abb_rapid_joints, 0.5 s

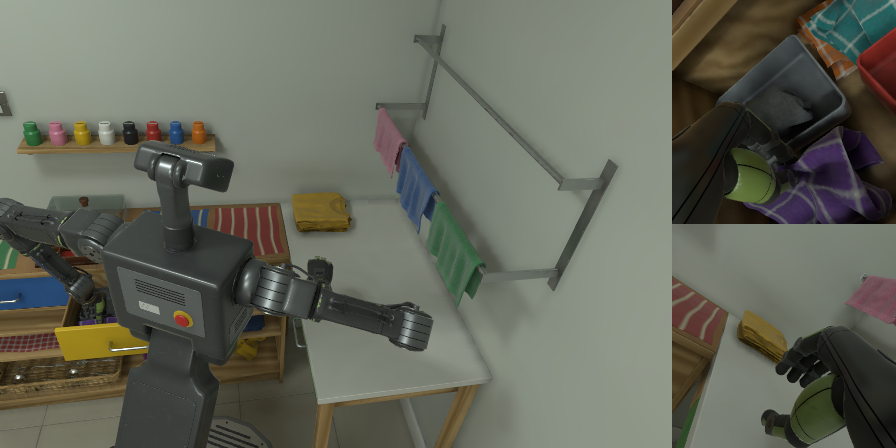R joints 46 76 -91 137 -37 -46 102, 400 -195 312, 54 20 -82, 77 29 58, 39, tips 15 20 124, 21 74 125, 4 74 125, -13 75 121, -27 76 109. L joints 10 85 -85 107 -12 -34 127, 179 456 64, -20 -10 -97, -86 -47 23, 0, tips 14 -38 125, 21 -51 126, 5 -50 126, -13 -47 121, -27 -49 109. Torso joints 470. Base. Camera -683 -506 1383, 78 18 -60, 30 -95 10
T_ROB_R: MoveAbsJ [45.7,76.1,-91.5,136.6,-36.9,-45.5,102.0], vmax, fine, tool0;
T_ROB_R: g_MoveTo 39.1;
T_ROB_R: Set_thumb [15.2,20.0,123.9];
T_ROB_R: Set_index [21.4,74.0,125.2];
T_ROB_R: Set_middle [3.5,74.1,125.4];
T_ROB_R: Set_ring [-12.5,74.7,121.4];
T_ROB_R: Set_little [-27.0,76.3,109.3];
T_ROB_L: MoveAbsJ [9.5,84.5,-84.8,106.9,-11.5,-34.4,126.6], vmax, fine, tool0;
T_ROB_L: g_MoveTo 0.0;
T_ROB_L: Set_thumb [14.0,-38.3,124.7];
T_ROB_L: Set_index [21.4,-51.0,125.8];
T_ROB_L: Set_middle [4.5,-50.0,125.8];
T_ROB_L: Set_ring [-12.9,-46.8,121.2];
T_ROB_L: Set_little [-27.5,-49.1,109.4];
Set_torso [470.2];
Set_base [0.0,0.0,0.0];

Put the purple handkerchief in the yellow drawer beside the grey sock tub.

T_ROB_R: g_MoveTo 39.2;
T_ROB_R: Set_thumb [15.5,20.4,123.9];
T_ROB_R: Set_index [21.3,73.7,125.2];
T_ROB_R: Set_middle [3.6,73.7,125.3];
T_ROB_R: Set_ring [-12.5,74.8,121.4];
T_ROB_R: Set_little [-27.1,76.0,109.3];
T_ROB_L: MoveAbsJ [7.4,81.6,-84.4,104.9,-19.7,-38.5,133.0], vmax, fine, tool0;
T_ROB_L: Set_thumb [17.3,-61.5,115.3];
T_ROB_L: Set_index [19.5,-35.7,119.0];
T_ROB_L: Set_middle [4.1,-43.0,122.0];
T_ROB_L: Set_ring [-12.8,-46.6,121.1];
T_ROB_L: Set_little [-27.5,-49.3,109.4];
